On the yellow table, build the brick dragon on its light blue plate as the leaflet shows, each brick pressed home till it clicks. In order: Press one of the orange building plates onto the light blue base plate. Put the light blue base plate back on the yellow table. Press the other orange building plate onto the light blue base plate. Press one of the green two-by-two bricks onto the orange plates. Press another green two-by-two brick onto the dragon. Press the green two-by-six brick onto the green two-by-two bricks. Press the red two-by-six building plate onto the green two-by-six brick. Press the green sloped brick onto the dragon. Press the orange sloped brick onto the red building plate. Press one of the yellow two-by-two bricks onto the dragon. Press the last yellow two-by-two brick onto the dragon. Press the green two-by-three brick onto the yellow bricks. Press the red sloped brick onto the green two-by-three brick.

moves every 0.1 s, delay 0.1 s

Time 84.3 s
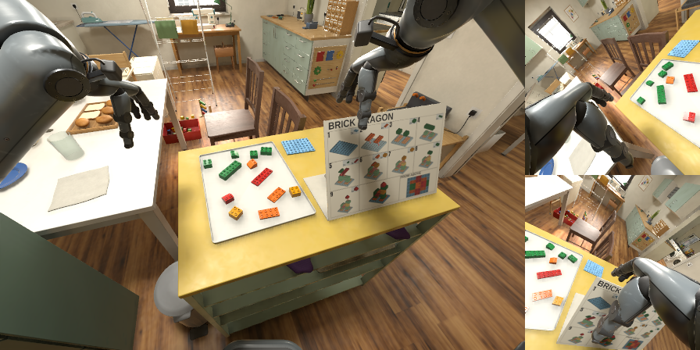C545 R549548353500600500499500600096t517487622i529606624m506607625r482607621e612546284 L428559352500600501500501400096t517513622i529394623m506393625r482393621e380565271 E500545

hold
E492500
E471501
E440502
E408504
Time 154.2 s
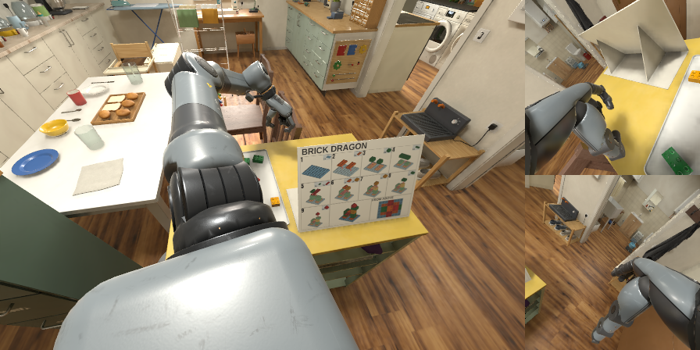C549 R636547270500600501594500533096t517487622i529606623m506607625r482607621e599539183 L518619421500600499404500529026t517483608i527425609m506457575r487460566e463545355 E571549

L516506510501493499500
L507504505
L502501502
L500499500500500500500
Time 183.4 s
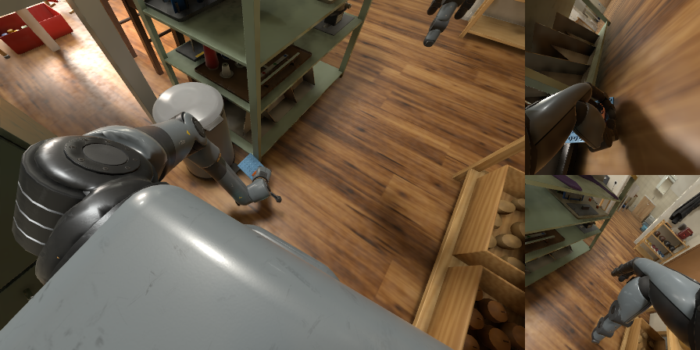C562 R578544354500600501550500587096t517487622i529606623m506607625r482607621e607536264 L498711358479596518471511405000t517460607i524450608m506456567r487458560e451592327 E530562

Li500501500m500500501r500500501
hold
L500497500
L501493499
L502488500500504502500
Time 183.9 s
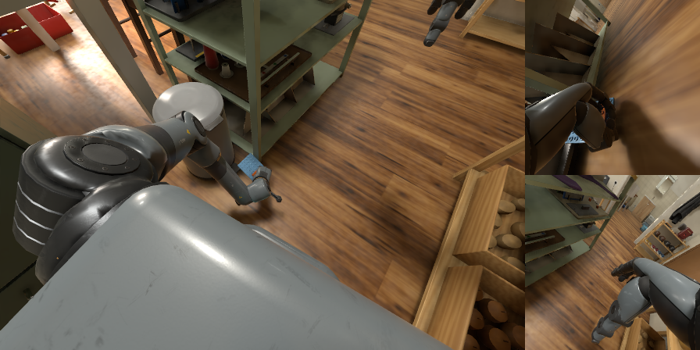C562 R578544354500600501550500587096t517487622i529606623m506607625r482607621e607536264 L498710358479596518471511405000t517460607i524449609m506456568r487459561e452592327 E530562

L502486502500509505500
L502486505500511507500
L502487505500512507500
L501488505501513507500
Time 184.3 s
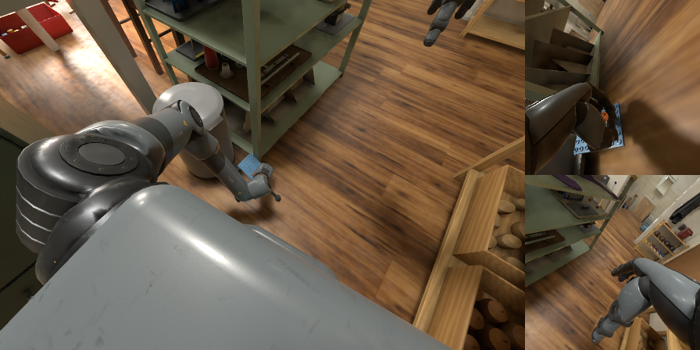C562 R578544354500600501550500587096t517487622i529606623m506607625r482607621e607536264 L499704359474594521458508410000t517460607i524449609m506456568r487459561e451587331 E530562

L501490504501513508500e496492505
L502492504501513508500e496494503
L501494504502512507500e499494503
L502495503502509505500
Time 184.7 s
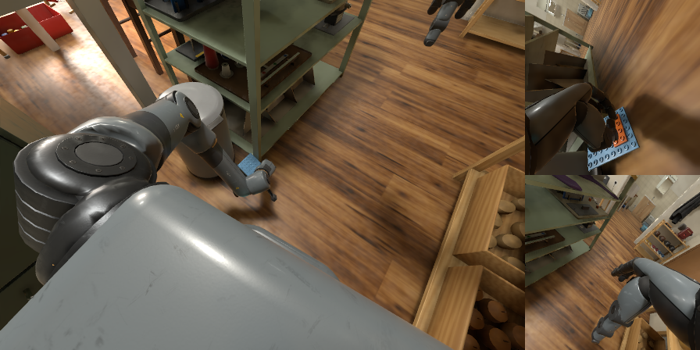C562 R578544354500600501550500587096t517487622i529606623m506607625r482607621e607536264 L499700361469591527442504418000t517460607i524449609m506456568r487459561e449583333 E530562

hold
hold
hold
Lt500500501i500500501m500500501
Lt500507508i501486512m500500514r500500501
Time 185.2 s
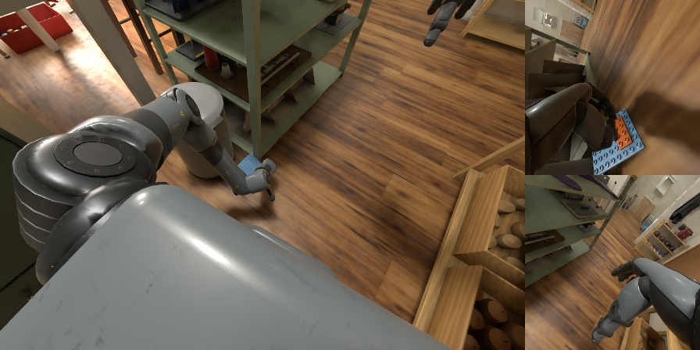C562 R578544354500600501550500587096t517487622i529606623m506607625r482607621e607536264 L499699362467589531436503423000t517460607i524449609m506456568r487459561e450582334 E530562

Lt497525516i503464518m500488539r500501502
Lt500544515i504455514m500459552r500501504
Lt501543507i504461503m500437540r500501505
Li502480497
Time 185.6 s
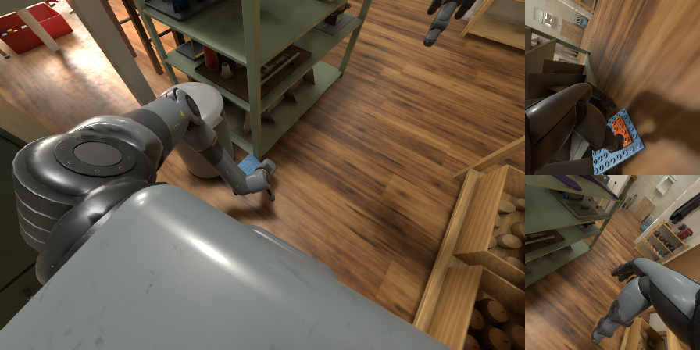C562 R578544354500600501550500587096t517487622i529606623m506607625r482607621e607536264 L499699362467589531436503423055t515493625i528408627m506434617r487460564e450582334 E530562

Lt501513497i501490497m500476503
Lm500492499
hold
Lm500497499
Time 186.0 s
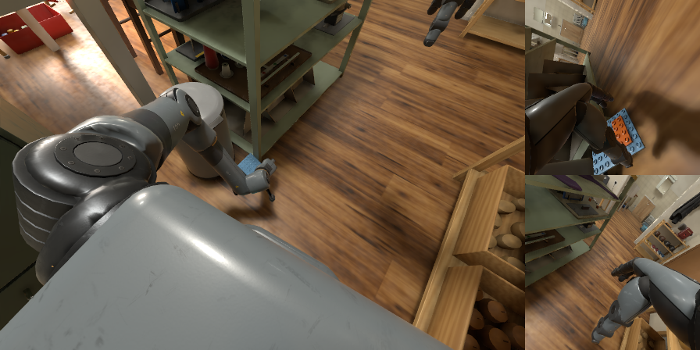C562 R578544354500600501550500587096t517487622i529606623m506607625r482607621e607536264 L499699362467589531436503423096t517512622i529394624m506395625r487460567e450582334 E530562

hold
hold
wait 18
L496505502
L493510505501500501500
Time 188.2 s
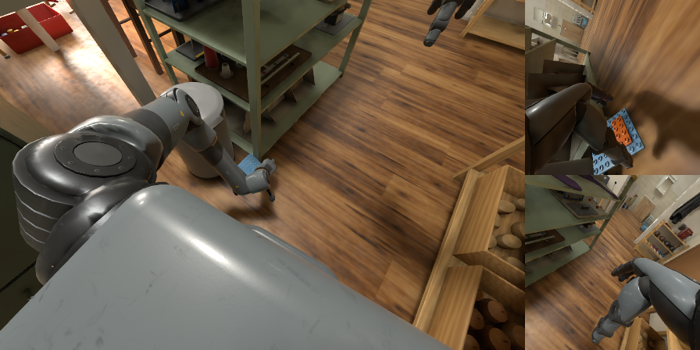C562 R578544354500600501550500587096t517487622i529606623m506607625r482607621e607536264 L499699362467589531436503423096t517513622i529394623m506393625r487460567e450582334 E530562

L492513507502500502500e498511493
L492512507e494513491
L492511505
L494507505
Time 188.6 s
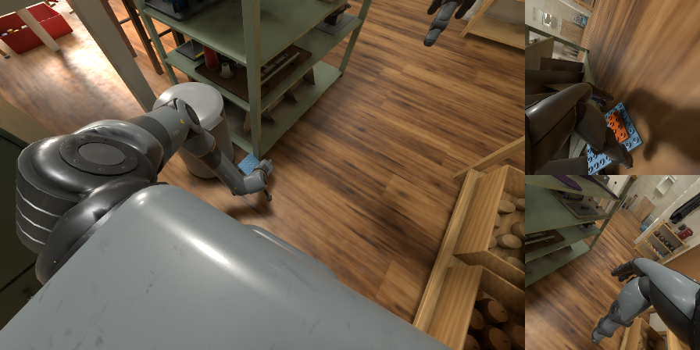C562 R577544354500600501550500587096t517487622i529606623m506607625r482607621e607536264 L495705365465588532436503423096t517513622i529394623m506393624r487460567e449586331 E530562

L497504502
hold
L500500500
hold
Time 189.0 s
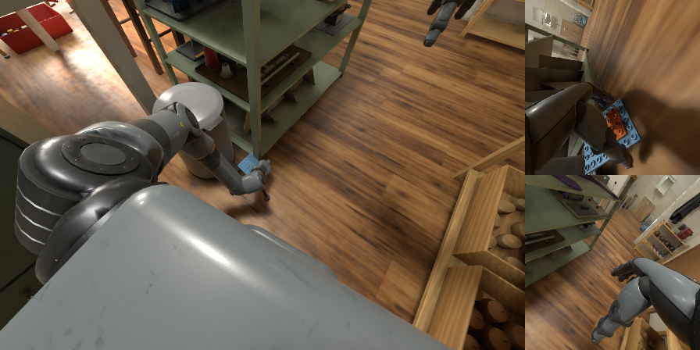C562 R578544354500600501550500587096t517487622i529606623m506607625r482607621e607536264 L494706366465588533436503423096t517513622i529394623m506393624r487460567e448588330 E530562

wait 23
L499502501
L499505502499500500500
L499506502
L499504501
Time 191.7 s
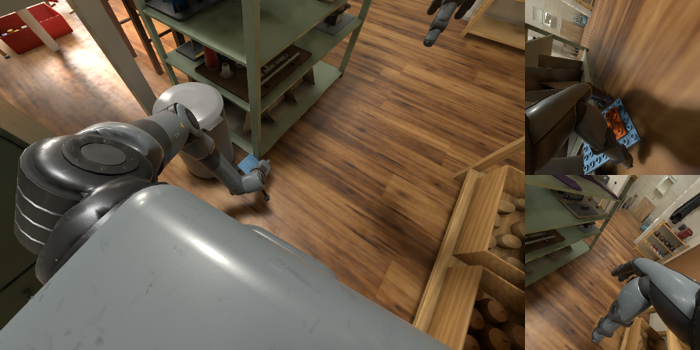C562 R578544354500600501550500587096t517487622i529606623m506607625r482607621e607536264 L494707366465588532436503423096t517513622i529394623m506393624r487460567e448588330 E530562

L499503500
hold
hold
hold
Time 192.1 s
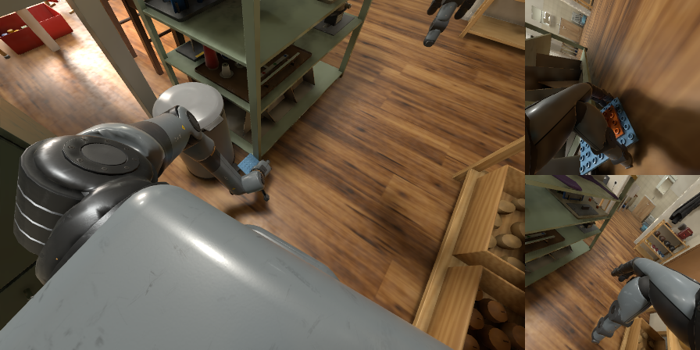C562 R578544354500600501550500587096t517487622i529606623m506607625r482607621e607536264 L494709366465588532436503423096t517513622i529394623m506393624r487460567e449589329 E530562

Lt500491502i500502501m500502500
Lt500488502i499507501m500508500
Li499511501m500512500
Lt500498501i500503501m500500501
Lt501490502i500502501m500500501r500500499
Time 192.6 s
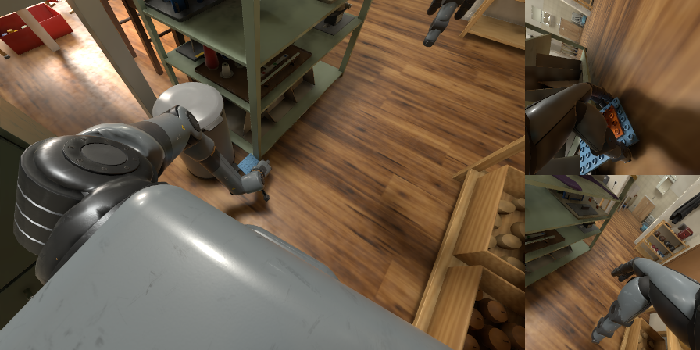C562 R578544354500600501550500587096t517487622i529606623m506607625r482607621e607536264 L494709366465588532436502423092t516507623i529399624m506399624r487460567e449589329 E530562

Lt501482503i500505502m500503501r500500497
Lt501478502i499509502m500508500
L500500501t501481502i499510503r500500497
Li499511503r500500497
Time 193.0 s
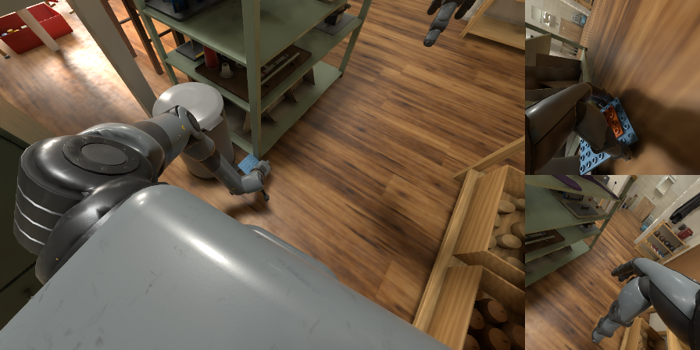C562 R578544354500600501550500587096t517487622i529606623m506607625r482607621e607536264 L494709366465588532436502423091t517504624i529397624m506397625r487460564e449589329 E530562

Lm500508501r500500497
Lr500500497
hold
Lt500481502r500499497
hold
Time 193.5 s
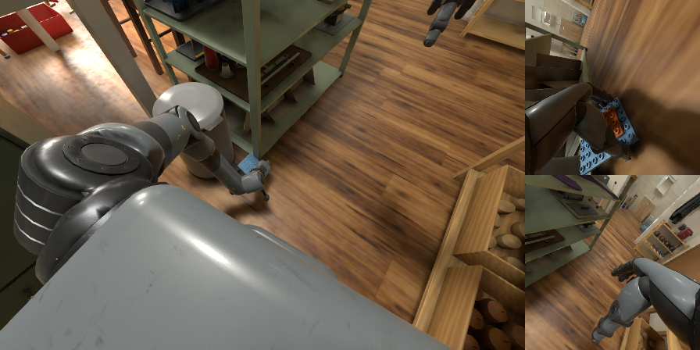C562 R578544354500600501550500587096t517487622i529606623m506607625r482607621e607536264 L494708367465588532436503423091t517505624i529398625m506398625r487460559e449589329 E530562

hold
L500499499r500499498
L501497498
L503495497
L505493495
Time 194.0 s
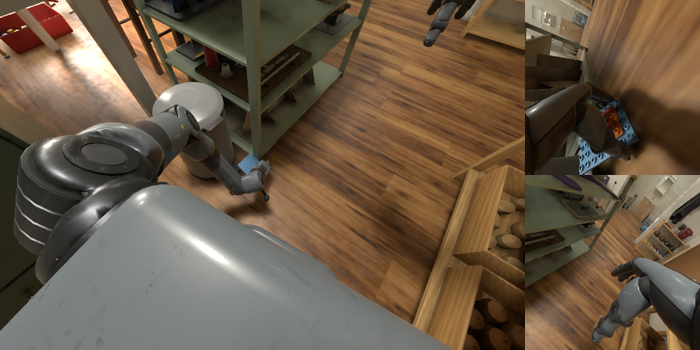C562 R578544354500600501550500587096t517487622i529606623m506607625r482607621e607536264 L494708366465588532436503423091t516505624i529398625m506397625r487458556e448589329 E530562

L508491492
L511490490
L516488486e505495504
L521485482e508495504
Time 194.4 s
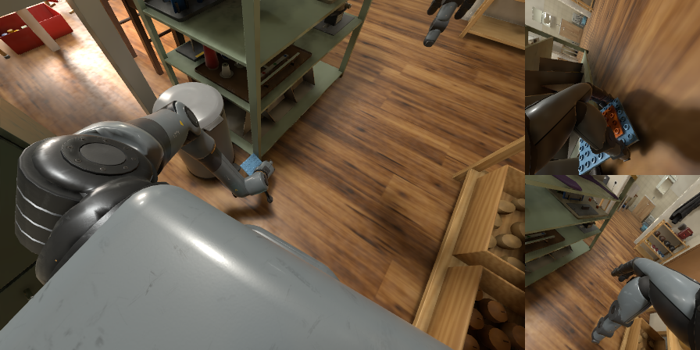C562 R578544354500600501550500587096t517487622i529606623m506607625r482607621e607536264 L498704362465588532436503423091t516505624i529398625m506397625r487458556e448587330 E530562

L525483481e510496504
L528482482e512497503
L526483484500500500500t502481502r500499500e512498502
L522485487e510498502
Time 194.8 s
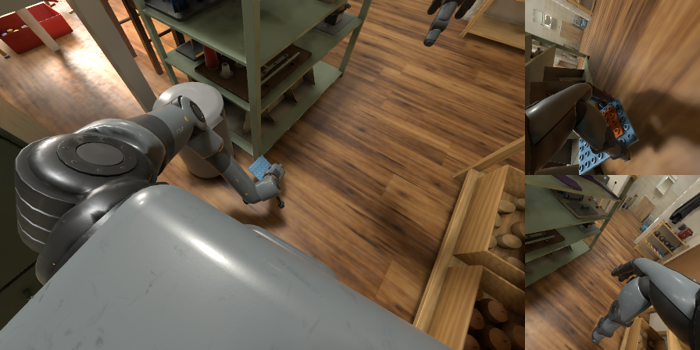C562 R578544354500600501550500587096t517487622i529606623m506607625r482607621e607536264 L509697354466588532436503423091t516505624i529398625m506397625r487458556e452585332 E530562

L512492492
L505497497
hold
hold
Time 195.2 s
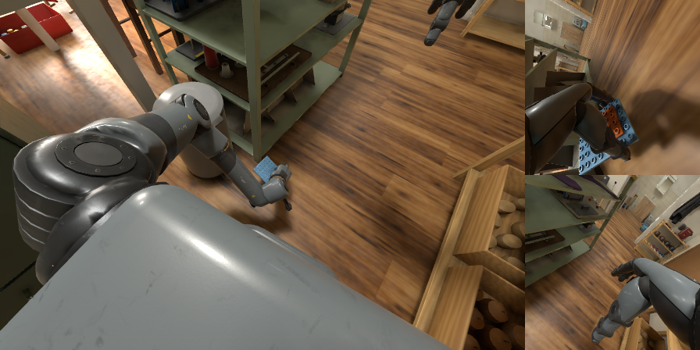C562 R578543354500600501550500587096t517487622i529606623m506607625r482607621e607536264 L514693352466588532436503423091t516505624i529398625m506397625r486457556e455585333 E530562

L500495498500503499500
L501490496499507498500
L501486496498509498500
L501484495497510498500
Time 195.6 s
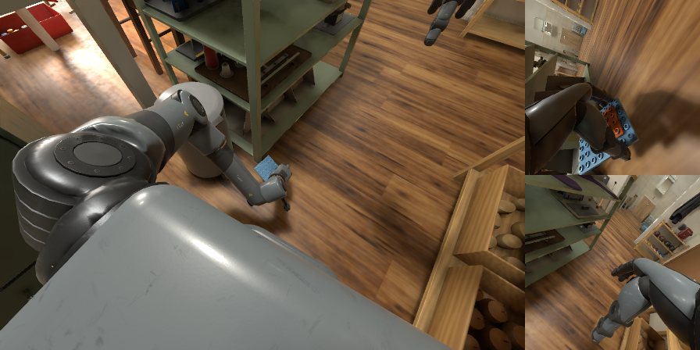C562 R578543354500600501550500587096t517487622i529606623m506607625r482607621e607536264 L514690351469589533431503428091t516505624i529398625m506397625r486457556e453583334 E530562

L501481494496512497500
L502479494496513497500e486476509
L502478493496515497500e486476508
L502476492495516497500e484474507
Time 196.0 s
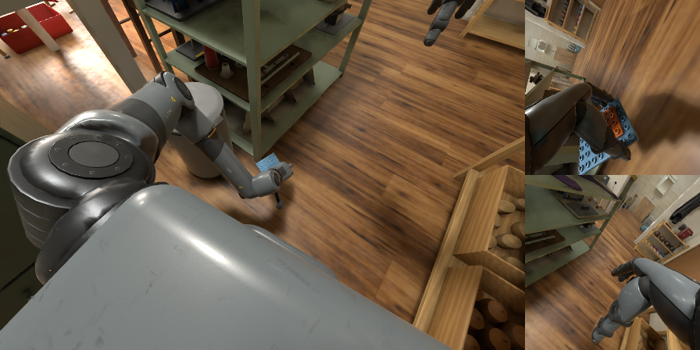C562 R577544354500600501550500587096t517487622i529606623m506607625r482607621e607536264 L515682348479592533419503441091t516505624i529398625m506397625r486457556e447575337 E530562

L502475492495516497500e483473506
L503474492494517497500t503481502e482473504
L502473492494517498500e483472503
L502472492494518498500e483473501
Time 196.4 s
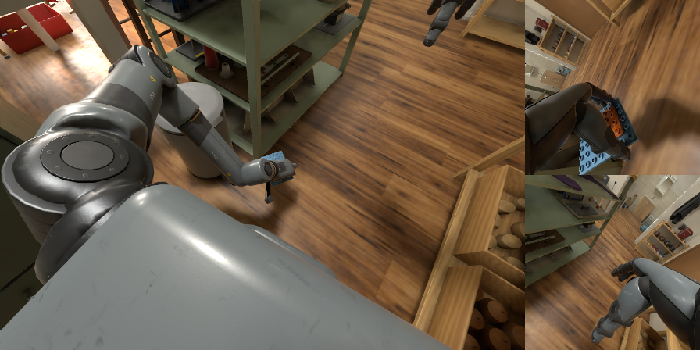C562 R578544354500600501550500587096t517487622i529606623m506607625r482607621e607536264 L517672344491595530407503463091t517505624i529398625m506397625r486457556e440563340 E530562

L503473492493518498500e484473500
L503473492493518499500
L504473492493517499500
L504474493493517500500
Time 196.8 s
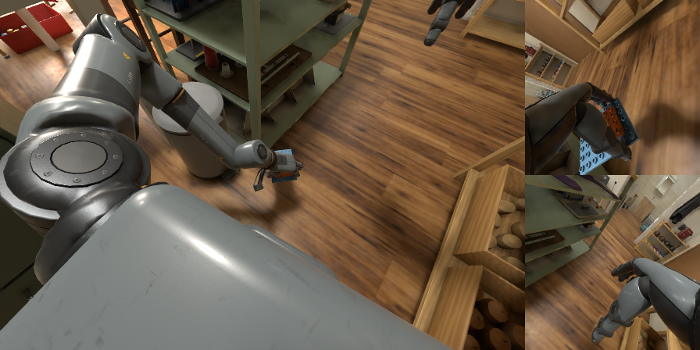C562 R578544354500600501550500587096t517487622i529606623m506607625r482607621e607536264 L518659340501598522401503489091t518505624i529398625m506397625r486457556e433552340 E530562

L503475494494517500500t500481502
L503476493494516500500
L503477494494515501500
L503478494495514501500
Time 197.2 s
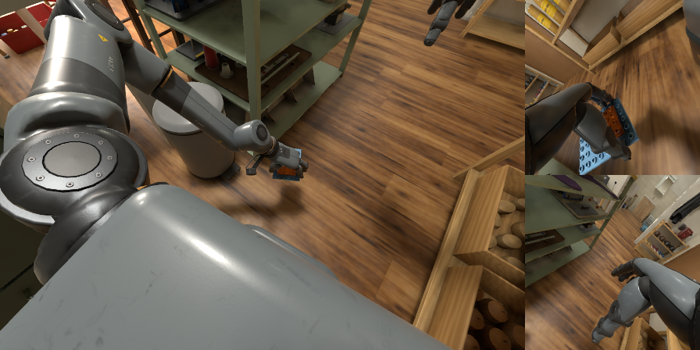C562 R578544354500600501550500587096t517487622i529606623m506607625r482607621e607536264 L520649336505599512401503514091t517505624i529398625m506397625r486457556e429544339 E530562

L503481495495512501500
L503483495496511501500
L503485497497509501500
L502488497497508501500
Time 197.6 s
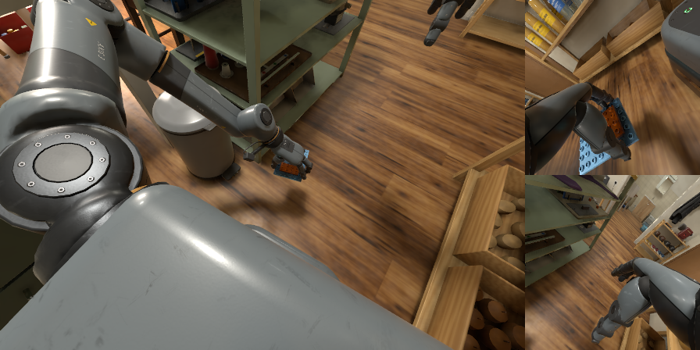C562 R578544354500600501550500587096t517487622i529606623m506607625r482607621e607536264 L521641334505600505405503531091t517505624i529398625m506397625r486457556e430538339 E530562

L501494498
L500498500499501501500
hold
hold
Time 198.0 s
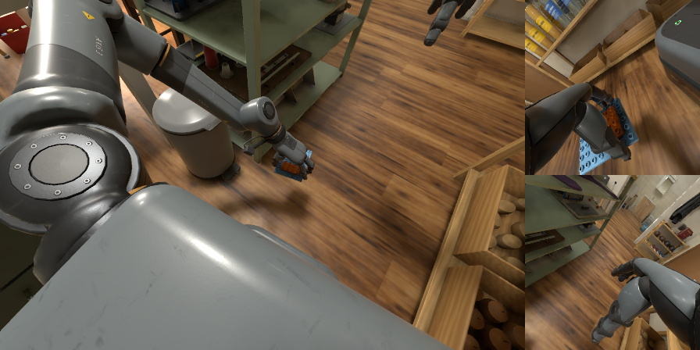C562 R578544354500600501550500587096t517487622i529606623m506607625r482607621e607536264 L522638333504600503407503536091t516505624i529398625m506397625r486457556e431536339 E530562

hold
R500498500 L500498500
R500495500e500495500 L501495500e499497500
R500492500e500491500 L500492500e499493500
R500488500e500488500 L500489500e499489500
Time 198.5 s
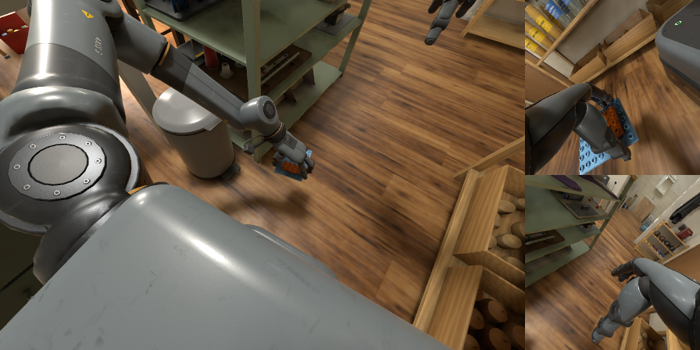C562 R578543354500600501550500587096t517487622i529606623m506607625r482607621e607536264 L522638333504600503407503536091t516505624i529398625m506397625r486457556e431536339 E530562

R500486499e500486500 L500485499e500486500
R500482499e500483500 L500482500e500482500
R500479500e500480500 L500479500e499480500
R500477500e499478501 L500477500e499478500
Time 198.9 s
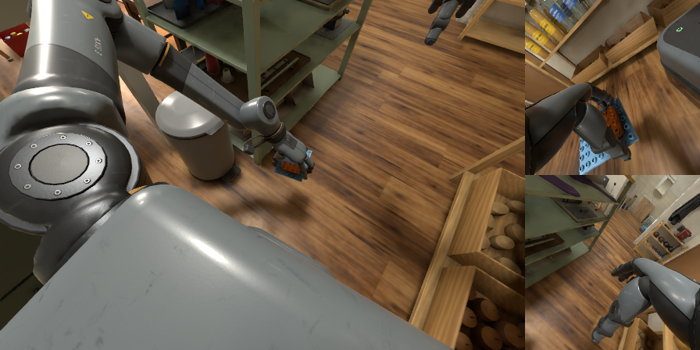C562 R578543354500600501550500587096t517487622i529606623m506607625r482607621e607535264 L522638333504600503407503536091t516505624i529398625m506397625r486457556e431536339 E530562

R500474500e499476501 L500474500e499475499
R500477500e499478500 L500477500e500477500
R500481500e500481500 L500480500e500480500
R500481500e500481500 L500480500e500480500
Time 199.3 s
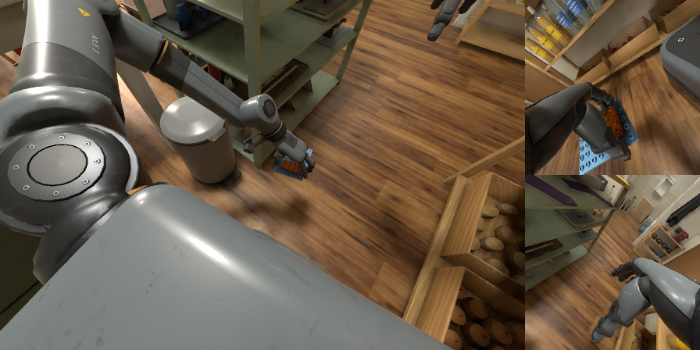C562 R578542354500600501550500587096t517487622i529606623m506607625r482607621e607535264 L522636333504600503407503536091t516505624i529398625m506397625r486457556e431535339 E530562

R500481500e500481500 L500481500e500481500
R500481500e500481500 L500482499e500482500
R500483500e500482500 L500483499e500483500
R500482500e500482500 L500482500e500482500
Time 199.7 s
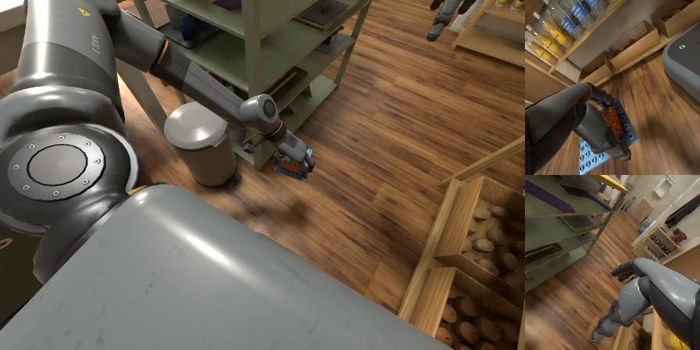C562 R578542354500600501550500587096t517487622i529606623m506607625r482607621e607535264 L522636333504600503407503536091t516505624i529398625m506397625r486457556e431535339 E530562

R500482499e500482500 L500482500e500482500
R500483499e500483500 L500483500e500483500
R500485500e500485500 L500484500e500484500
R500483500e500484500 L500483500e500483500
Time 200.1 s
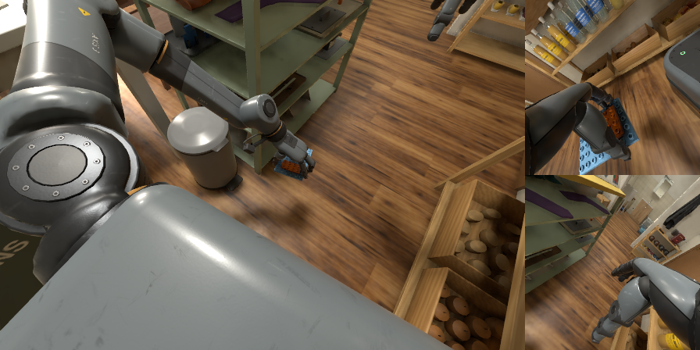C562 R577542354500600501550500587096t517487622i529606623m506607625r482607621e607534264 L522636333504600503407503536091t516505624i529398625m506397625r486457556e431534339 E530562

R500483500e500483500 L500483500e500483500
R500483500e500483500 L500484500e500484500
R500485500e500484500 L500485500e500485500
R500484500e500485500 L500484500e500484500
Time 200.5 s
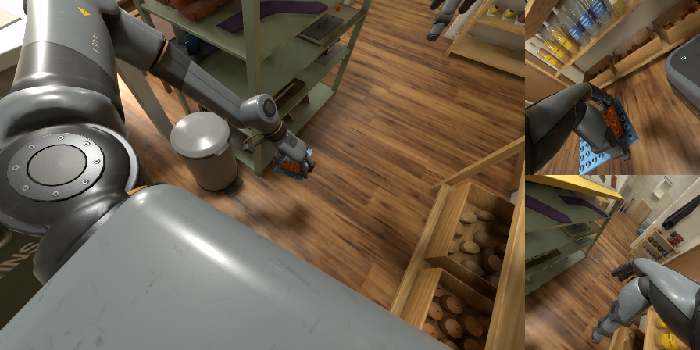C562 R578541354500600501550500587096t517487622i529606623m506607625r482607621e607534264 L522636333504600503407503536091t516505624i529398625m506397625r486457556e431534339 E530562

R500484500e500485500 L500484500e500484500
R500484500e500484500 L500484500e500484500
R500484500e500484500 L500484500e499484500
R500484499e501484500 L500483500e500484500
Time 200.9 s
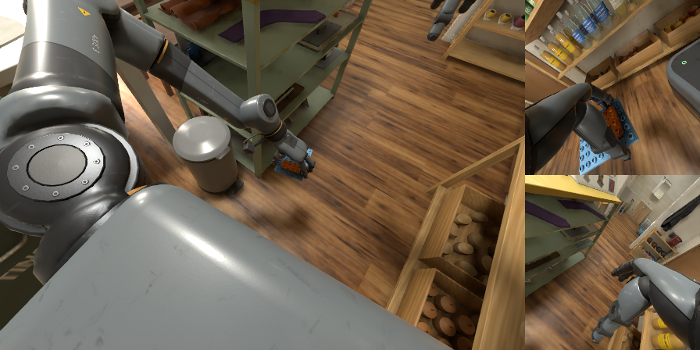C562 R578541354500600501550500587096t517487622i529606623m506607625r482607621e606534264 L522636333504600503407503536091t516505624i529398625m506397625r486457556e431534339 E530562

R500481499e500481500 L500480500e500480500
R500481500e500481500 L500481500e500481500
R500481500e500481500 L500481500e499482500
R500481500e500481500 L500481500e500481500
